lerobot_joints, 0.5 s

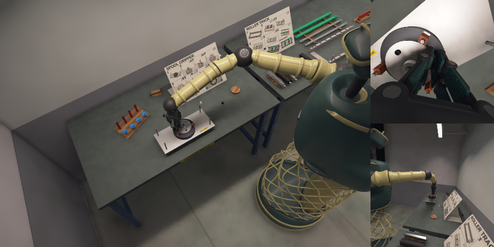R joints 99 -7 64 57 -67 -73 -41, 850 249 958, 0 0 -100, 99 16 0, 8. Torso joints 707. Base. Camera 266 916 2289, 34 -44 -83, -88 -47 -11
{"j1.pos": 98.9, "j2.pos": -7.0, "j3.pos": 63.8, "j4.pos": 56.9, "j5.pos": -66.8, "j6.pos": -73.1, "j7.pos": -41.0, "grip.pos": 7, "t1.pos": 706.6, "forward.pos": 0.0, "left.pos": 0.0, "turn_left.pos": 0.0}

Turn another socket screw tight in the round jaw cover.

{"j1.pos": 100.2, "j2.pos": -8.3, "j3.pos": 60.5, "j4.pos": 55.1, "j5.pos": -63.1, "j6.pos": -71.9, "j7.pos": -9.1, "grip.pos": 0, "t1.pos": 706.2, "forward.pos": 0.0, "left.pos": 0.0, "turn_left.pos": 0.0}
